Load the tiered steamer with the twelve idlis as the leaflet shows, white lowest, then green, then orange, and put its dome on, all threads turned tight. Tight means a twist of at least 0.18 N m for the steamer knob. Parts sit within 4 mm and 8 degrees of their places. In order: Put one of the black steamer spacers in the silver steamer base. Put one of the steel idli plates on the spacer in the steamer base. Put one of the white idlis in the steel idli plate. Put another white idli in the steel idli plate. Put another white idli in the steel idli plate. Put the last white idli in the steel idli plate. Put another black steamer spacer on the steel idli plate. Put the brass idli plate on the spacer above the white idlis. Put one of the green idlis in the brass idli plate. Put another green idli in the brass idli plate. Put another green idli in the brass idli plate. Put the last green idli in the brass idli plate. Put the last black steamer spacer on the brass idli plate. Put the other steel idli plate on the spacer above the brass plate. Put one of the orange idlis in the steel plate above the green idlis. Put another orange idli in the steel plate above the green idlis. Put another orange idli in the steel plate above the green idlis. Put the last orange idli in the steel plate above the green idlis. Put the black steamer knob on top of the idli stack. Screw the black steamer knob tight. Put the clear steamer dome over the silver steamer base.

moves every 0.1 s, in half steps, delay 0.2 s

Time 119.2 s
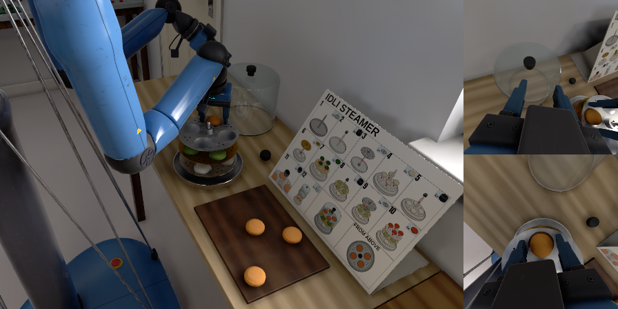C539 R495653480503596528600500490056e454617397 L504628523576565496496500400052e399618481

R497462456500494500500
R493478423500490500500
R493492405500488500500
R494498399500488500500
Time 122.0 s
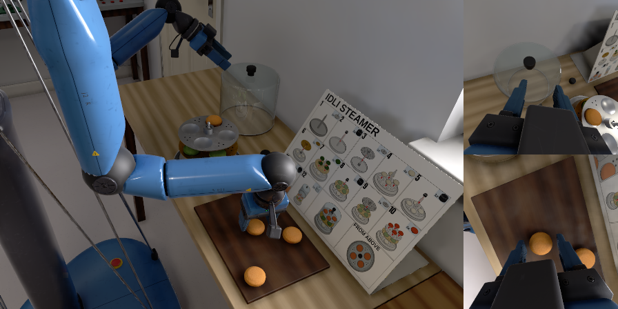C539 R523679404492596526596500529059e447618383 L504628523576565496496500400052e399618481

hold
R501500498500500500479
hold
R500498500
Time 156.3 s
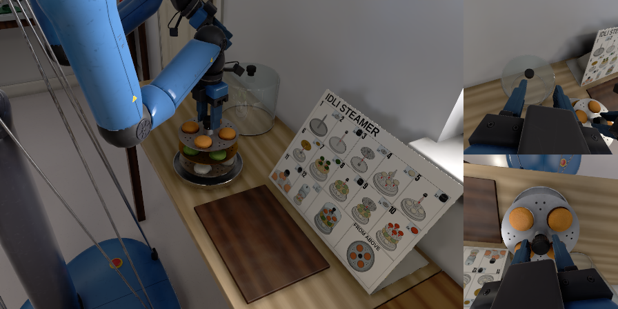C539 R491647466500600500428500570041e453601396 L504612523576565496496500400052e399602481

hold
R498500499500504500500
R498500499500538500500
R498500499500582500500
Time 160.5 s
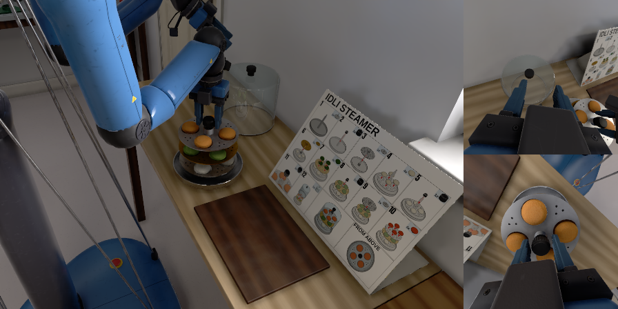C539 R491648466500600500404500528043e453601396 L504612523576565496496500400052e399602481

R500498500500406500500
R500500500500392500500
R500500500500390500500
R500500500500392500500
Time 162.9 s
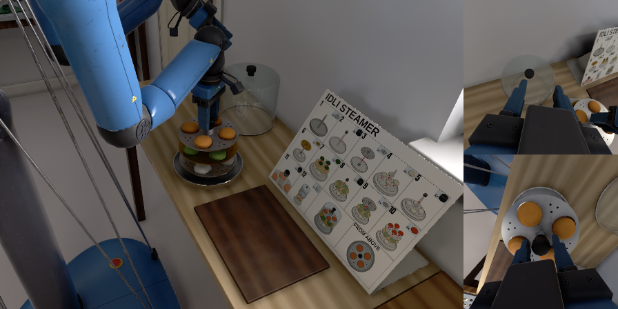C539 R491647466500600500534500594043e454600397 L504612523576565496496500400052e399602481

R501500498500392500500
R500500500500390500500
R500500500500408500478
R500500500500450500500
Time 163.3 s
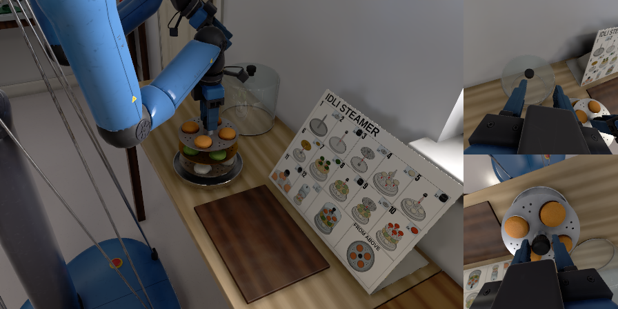C539 R491647466500600500445500583043e454600396 L504612523576565496496500400052e399602481

hold
hold
hold
hold
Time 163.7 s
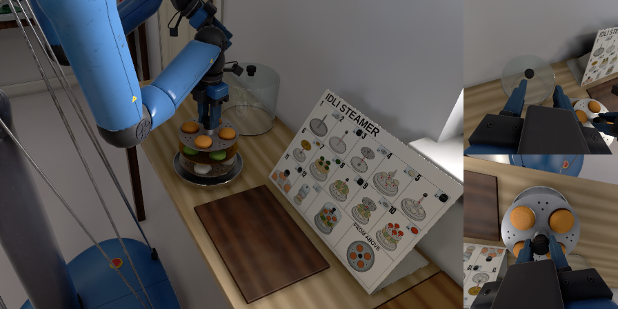C539 R491647466500600500428500569031e454600397 L504612523576565496496500400052e399602481

R498498499500518500500
R498500499500560500500
R498500499500594500500
R498500499500608500500
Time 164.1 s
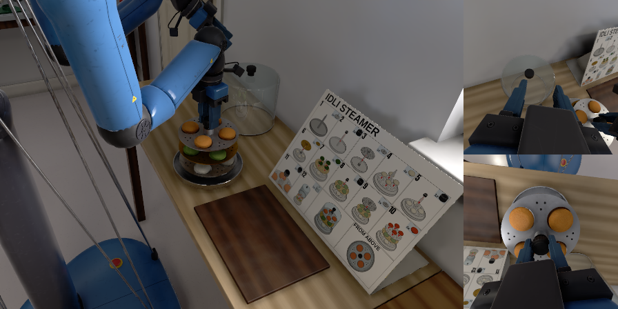C539 R491647466500600500436500577031e453601396 L504612523576565496496500400052e399602481

R498500499500608500500
R497500501500608500500
R499500502500610500500
R499500502500610500500
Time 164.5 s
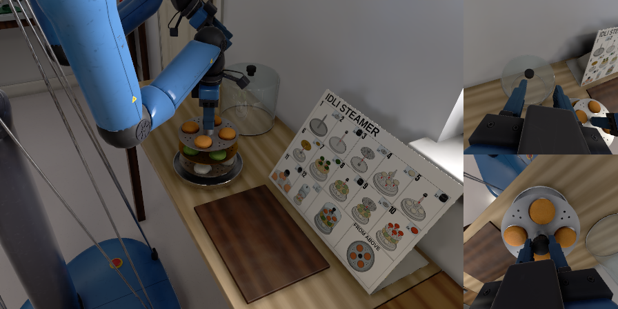C539 R491647466500600500511500599031e453601396 L504612523576565496496500400052e399602481

R499502502500608500500
R499502502500610500500
R499502502500598500500
R499500502500568500500
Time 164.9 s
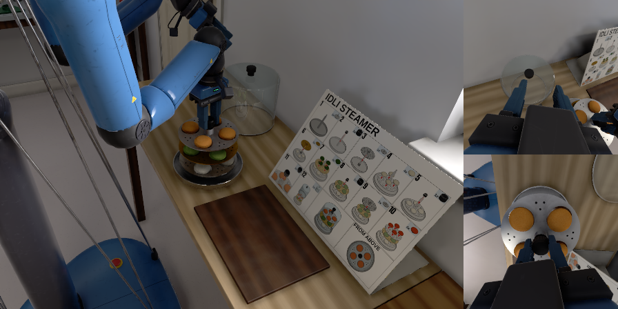C539 R491648466500600500581500559031e453601396 L504612523576565496496500400052e399602481

R499500502500546500500
R499500502500538500500
R499500502500536500500
R499500502500536500500
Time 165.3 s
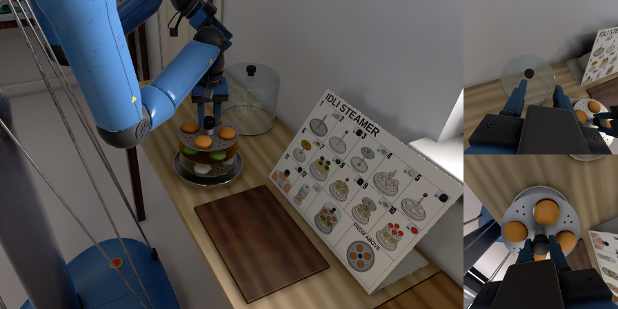C539 R491648466500600500599500513031e453601396 L504612523576565496496500400052e399602481

R499500502500546500500
R499502502502574501500
R499502502502598501500
R499502502502608501500
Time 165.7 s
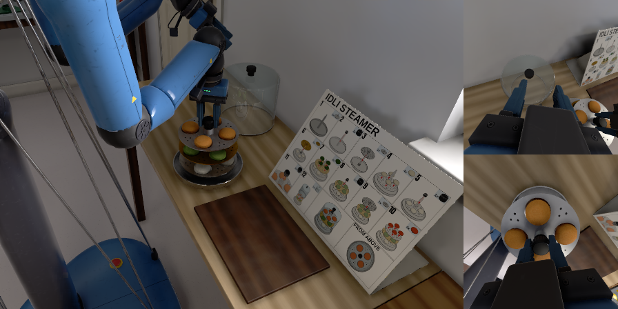C539 R491648466500600500595500469031e453601396 L504612523576565496496500400052e399602481

R501502503502610501500
R501502503502610501500
R501500503502608501500
R501502503502608501500
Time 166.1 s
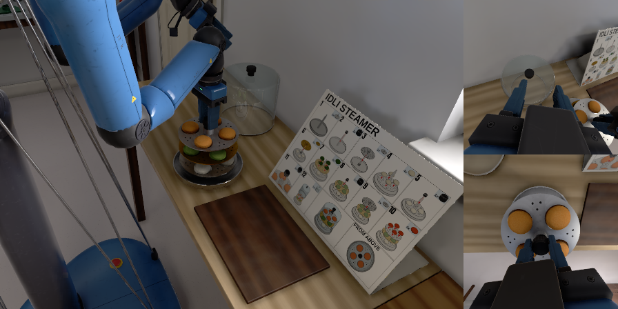C539 R491648466500600500551500414031e453601396 L504612523576565496496500400052e399602481

R502502501502610501500
R502502501502610501500
R500502500500610500500
R500502500500610500500
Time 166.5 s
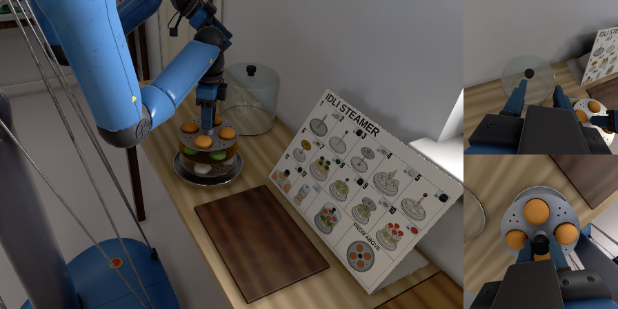C539 R491648466500600500472500404031e453600397 L504612523576565496496500400052e399602481

R500502500500598500500
R500502500500568500500
R500500500500546500500
R500500500500538500500
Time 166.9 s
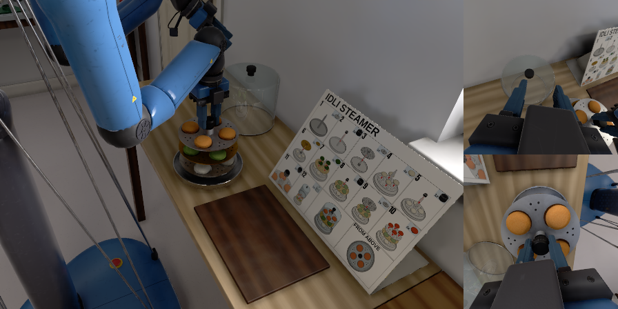C539 R491648466500600500414500450031e453600397 L504612523576565496496500400052e399602481

R500500500500536500500
R500500500500536500500
R500502500500546500500
R500502500500576500500
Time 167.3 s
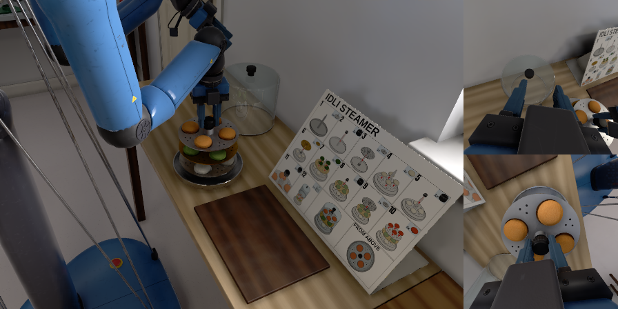C539 R491648466500600500402500480031e453601396 L504612523576565496496500400052e399602481

R500502500500582500500
R500502500500548500500
hold
hold
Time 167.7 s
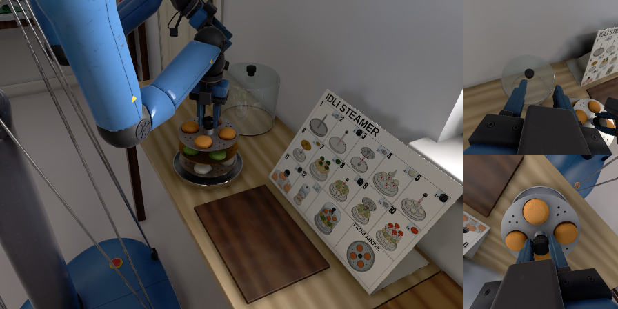C539 R491648466500600500403500526031e454600396 L504612523576565496496500400052e399602481

R500500500500500500512
hold
hold
hold
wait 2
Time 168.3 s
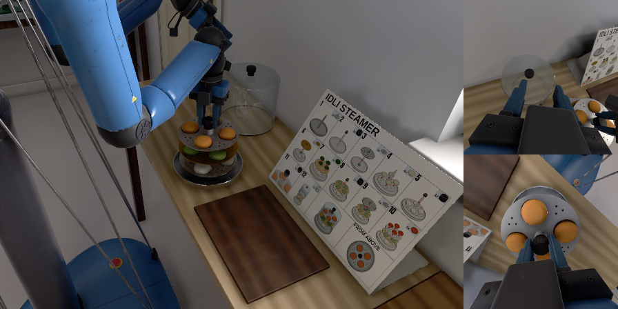C539 R491648466500600500404500529035e453601396 L504612523576565496496500400052e399602481

R500500500500496500500
R498500499500462500500
R498500499500418500500
R500500500500396500500
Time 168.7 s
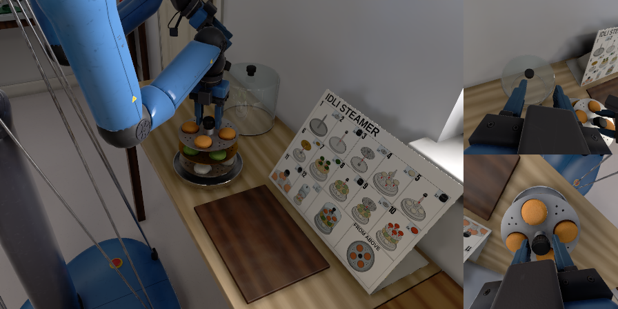C539 R491648466500600500403500524043e453601396 L504612523576565496496500400052e399602481

R500498500500392500500
R500498500500392500500
R500498500500392500500
R500500500500390500500
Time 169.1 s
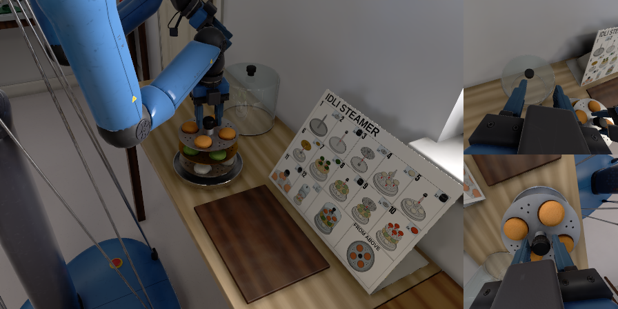C539 R491648466500600500414500449043e453601396 L504612523576565496496500400052e399602481

R500500500500390500500
R500500500500390500500
R500498500500392500500
R500498500500392500500
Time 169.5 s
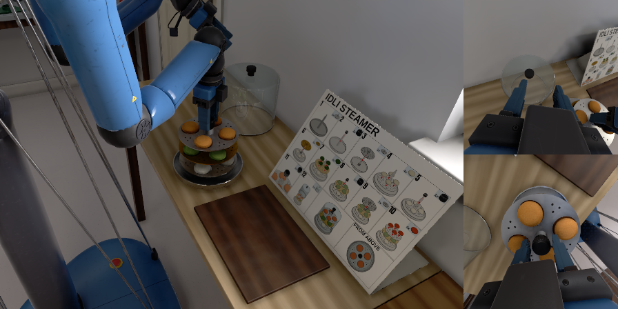C539 R491648466500600500469500405043e453600397 L504612523576565496496500400052e399602481

R500500500500390500500
R500500500500390500500
R498500499500392500500
R498500499500392500500
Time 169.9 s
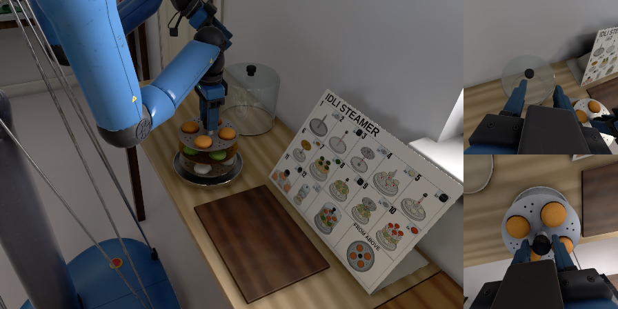C539 R491648466500600500550500413043e453600397 L504612523576565496496500400052e399602481

R500500500500390500500
R500498500500390500500
R500498500500392500500
R500500500500392500500
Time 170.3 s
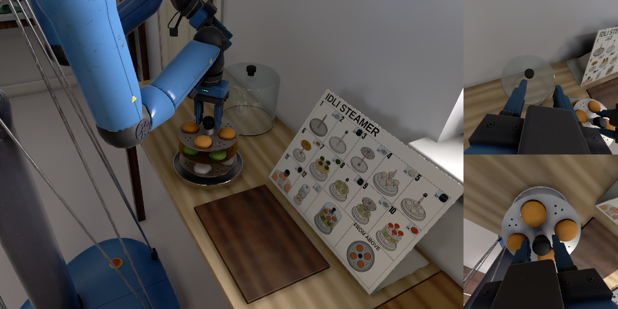C539 R491648466500600500599500488043e453601396 L504612523576565496496500400052e399602481

R500500500500390500500
R500500500500390500500
R500500500500392500500
R501500498500392500500
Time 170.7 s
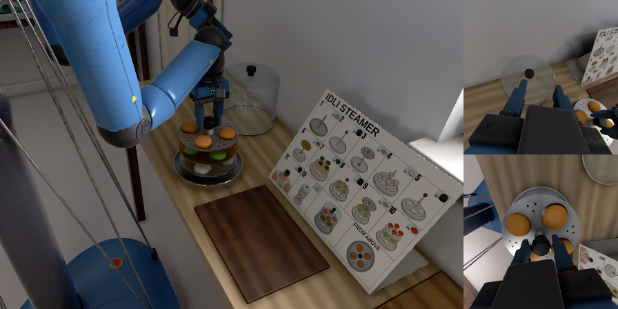C539 R491648466500600500582500557043e454600397 L504612523576565496496500400052e399602481

R501498498501390498500
R500498500501390498500
R498500499500392500500
R500500500500392500500
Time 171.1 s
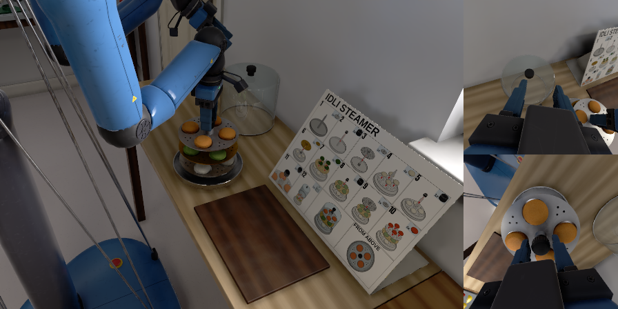C539 R491648466500600500503500600043e453601396 L504612523576565496496500400052e399602481

R500500500500394500478
R500500500500428500500
R500500500500472500500
R500500500500494500500
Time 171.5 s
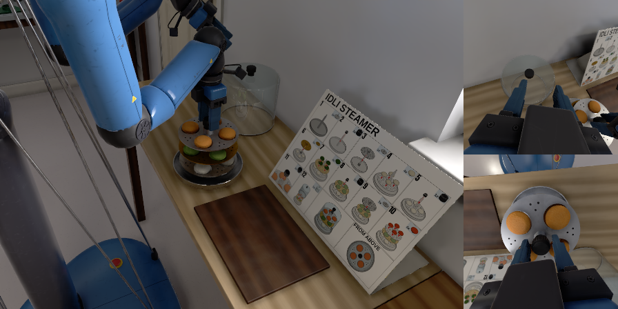C539 R491648466500600500437500578043e453601396 L504612523576565496496500400052e399602481

hold
hold
R500500500500504500500
R500500500500538500500
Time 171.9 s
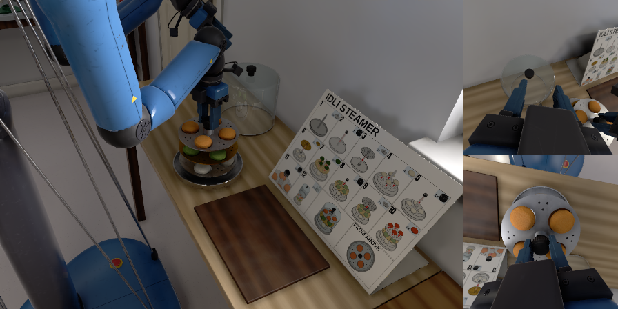C539 R491648466500600500428500569032e453601396 L504612523576565496496500400052e399602481

R500500500500582500500
R500500500500604500500
R500500500500608500500
R499502502500608500500
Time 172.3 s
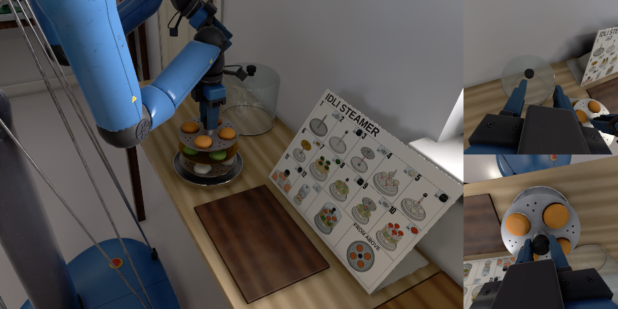C539 R491648466500600500471500596032e453601396 L504612523576565496496500400052e399602481

R499502502500610500500
R499502502500610500500
R499502502500608500500
R499502502500608500500
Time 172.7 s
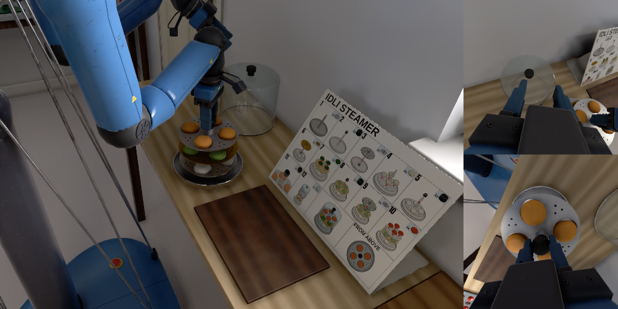C539 R491648466500600500542500591032e454600397 L504612523576565496496500400052e399602481

R499502502500608500500
R499502502500608500500
R499502502500610500500
R499502502500610500500
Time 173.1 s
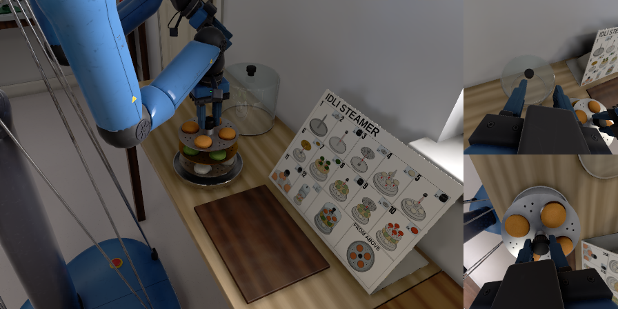C539 R491648466500600500598500522032e453601396 L504612523576565496496500400052e399602481

R499502502500610500500
R499502502500608500500
R499502502500608500500
R499502502500610500500
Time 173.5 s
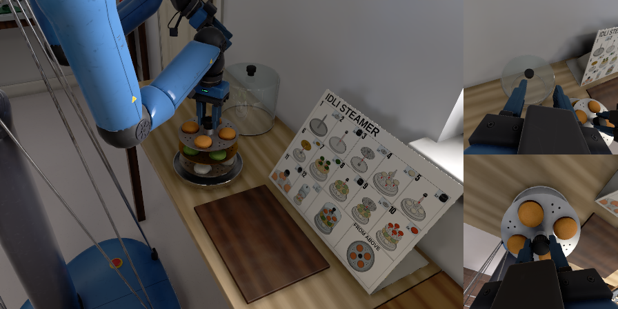C539 R491648466500600500587500451032e453601396 L504612523576565496496500400052e399602481

R499502502500610500500
R499502502500608500500
R500502500500608500500
R500502500500610500500
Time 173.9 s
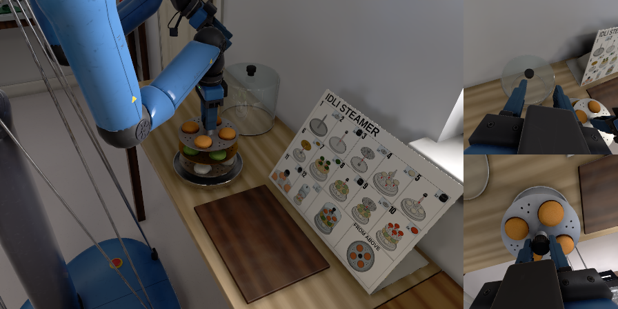C539 R491648466500600500523500403032e453601396 L504612523576565496496500400052e399602481

R500502500500610500500
R500502500500608500500
R500502500500608500500
R500502500500610500500
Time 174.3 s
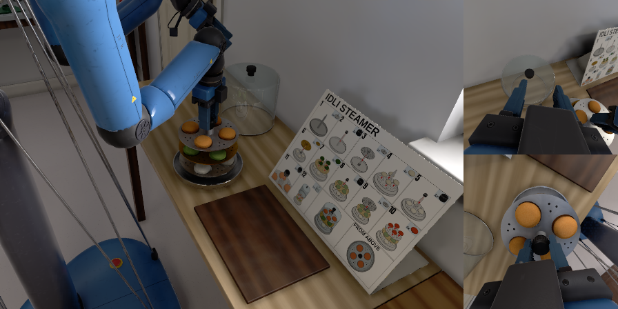C539 R491648466500600500436500424032e453601396 L504612523576565496496500400052e399602481

R500502500500610500500
R500502500500608500500
R500502500500606500500
R500502500500572500500
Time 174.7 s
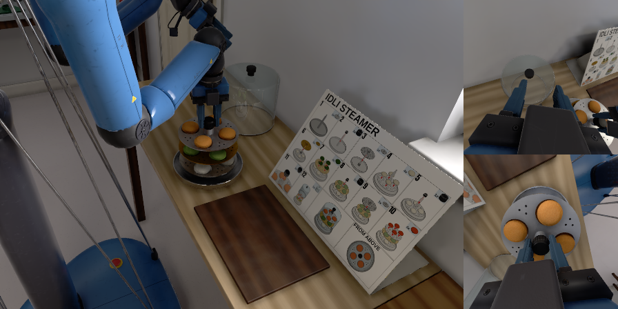C539 R491648466500600500400500496032e453601396 L504612523576565496496500400052e399602481

R500502500500528500500
R500502500500506500500
hold
hold
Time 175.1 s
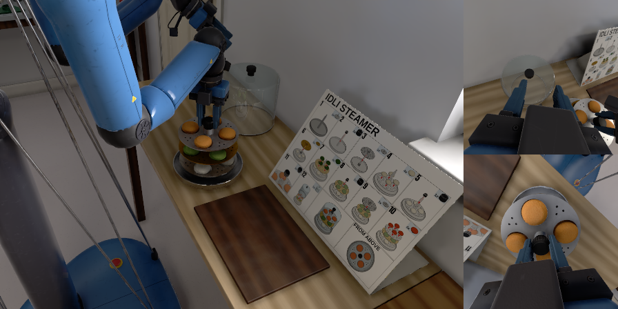C539 R491648466500600500404500528032e453601396 L504612523576565496496500400052e399602481

R500502500500498500511
hold
hold
hold
R500500500500496500500
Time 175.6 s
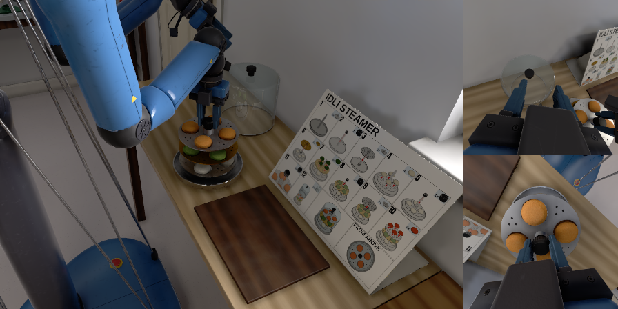C539 R491648466500600500404500528039e453601396 L504612523576565496496500400052e399602481

R498498499500464500500
R498498499500424500500
R500500500500402500500
R500500500500396500500
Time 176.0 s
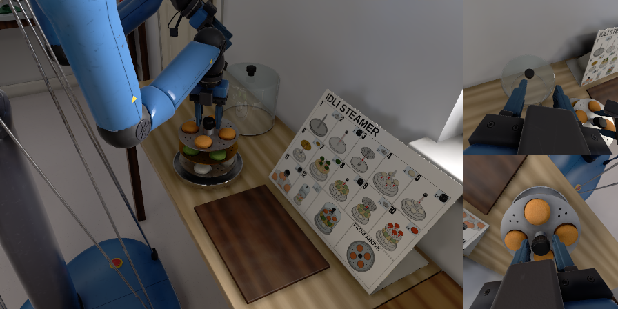C539 R491648466500600500400500500043e453601396 L504612523576565496496500400052e399602481

R500498500500398500500
R500498500500398500500
R500500500500396500500
R500500500500396500500
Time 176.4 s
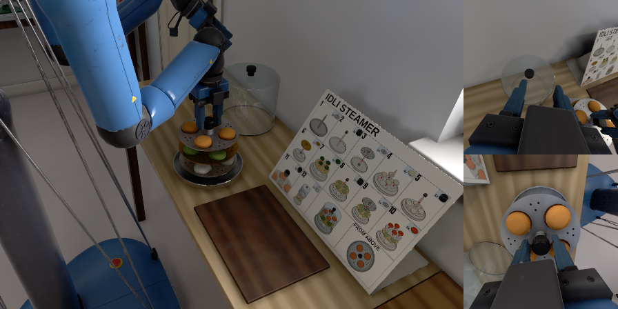C539 R491648466500600500429500430043e453601396 L504612523576565496496500400052e399602481

R500498500500398500500
R500498500500398500500
R500500500500396500500
R500500500500396500500
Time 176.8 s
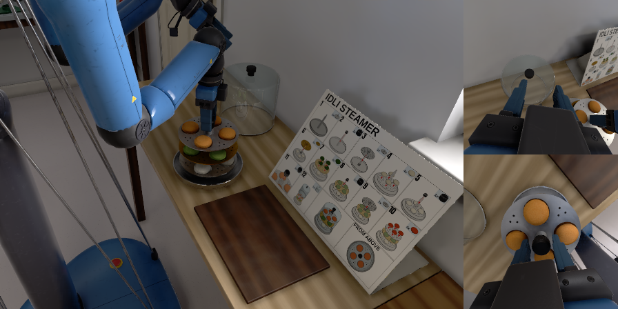C539 R491648466500600500490500401043e453601396 L504612523576565496496500400052e399602481

R500500500500398500500
R500498500500398500500
R500500500500396500500
R500500500500396500500
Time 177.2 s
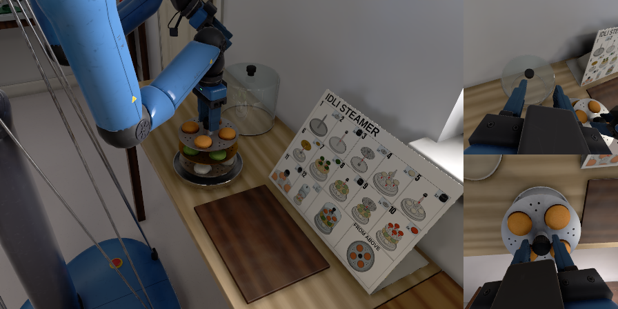C539 R491648466500600500563500422043e453601396 L504612523576565496496500400052e399602481

R500500500500398500500
R500498500500398500500
R498498499500396500500
R498500499500396500500
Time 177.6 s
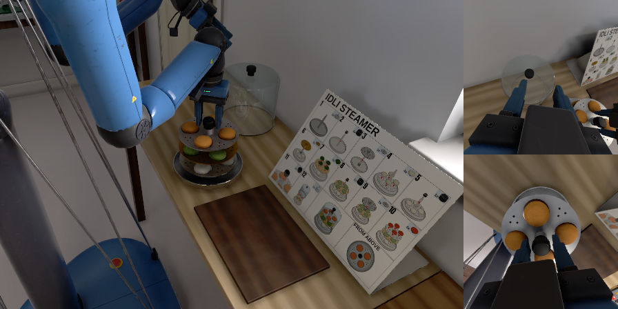C539 R491648466500600500600500499043e454600396 L504612523576565496496500400052e399602481

R500500500501398498500
R500500500501400498477
R500500500500432500500
R500500500500474500500
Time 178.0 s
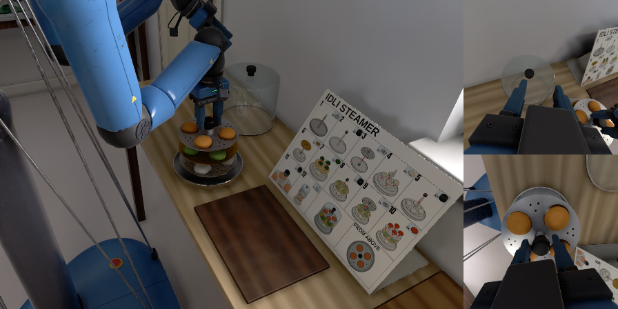C539 R491648466500600501578500562043e453601396 L504612523576565496496500400052e399602481

hold
hold
R500500500500500500500
R500500500500502500500
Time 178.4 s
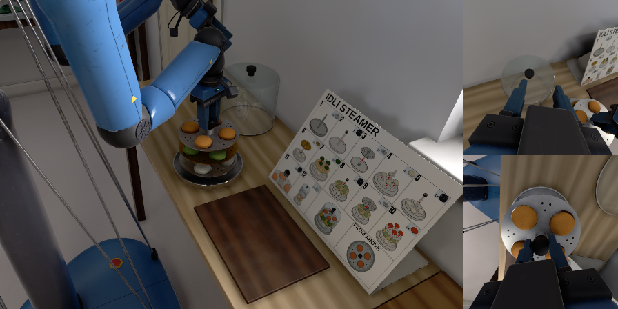C539 R491648466500600500563500577032e453601396 L504612523576565496496500400052e399602481

R500500500500536500500
R500500500500580500500
R500500500500602500500
R500500500500606500500
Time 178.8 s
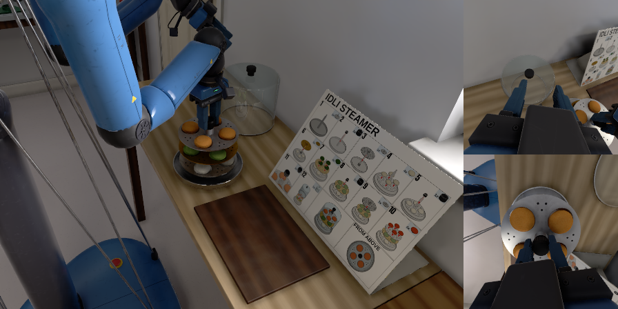C539 R491648466500600500583500556032e453601396 L504612523576565496496500400052e399602481

R500502500500606500500
R500502500500606500500
R500502500500608500500
R500502500500608500500
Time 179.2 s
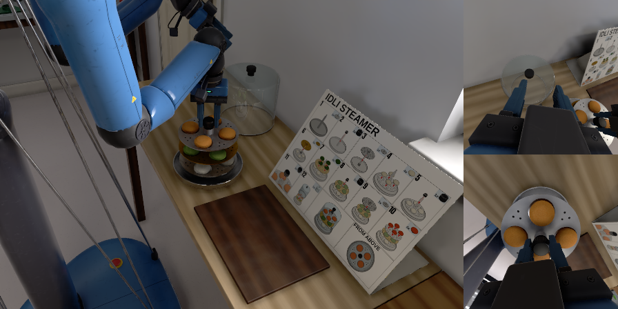C539 R491648466500600500598500479032e453601396 L504612523576565496496500400052e399602481

R500502500500606500500
R498502499500606500500
R498502499500608500500
R498502499500608500500
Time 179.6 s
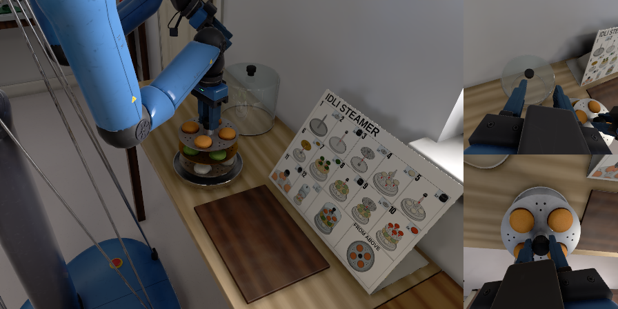C539 R491648466500600500552500414032e453601396 L504612523576565496496500400052e399602481

R498502499500606500500
R497502501500606500500
R499502502500608500500
R499502502502608501500
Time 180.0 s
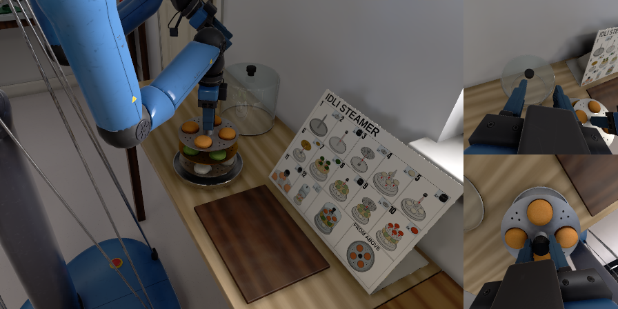C539 R491648466500600500483500401032e453601396 L504612523576565496496500400052e399602481

R499502502502606501500
R499502502500604500500
R499502502500590500500
R499502502500570500500
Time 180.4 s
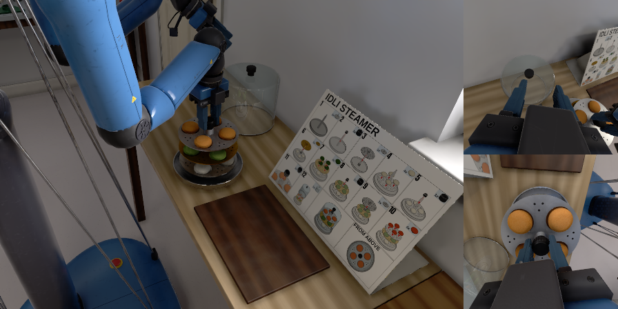C539 R491648466500600500417500444032e453601396 L504612523576565496496500400052e399602481

R499502502500560500500
R499502502500558500500
R499502502500558500500
R499502502500556500500
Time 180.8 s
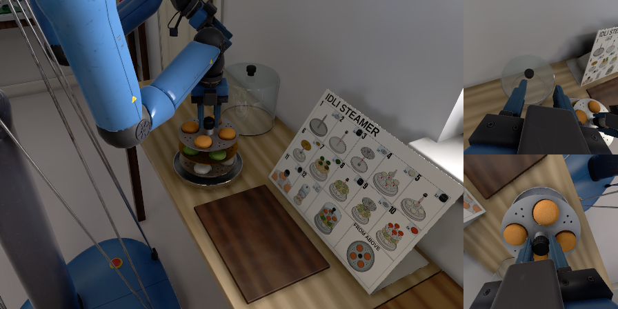C539 R491648466500600500400500494032e453601396 L504612523576565496496500400052e399602481

R499502502500540500500
hold
hold
R500500500500500500500
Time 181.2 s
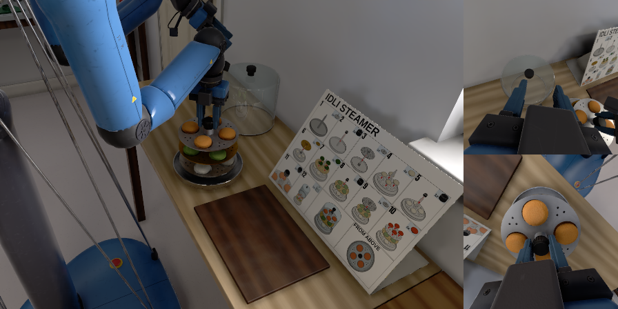C539 R491648466500600500403500526032e453601396 L504612523576565496496500400052e399602481

hold
hold
hold
hold
R500500500500500500516
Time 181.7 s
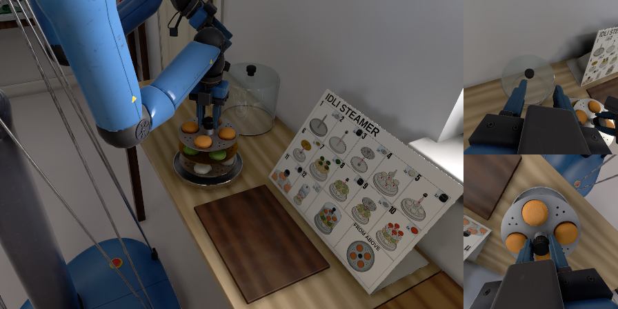C539 R491648466500600500403500526032e453601396 L504612523576565496496500400052e399602481

hold
hold
hold
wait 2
R500492500 L504504502
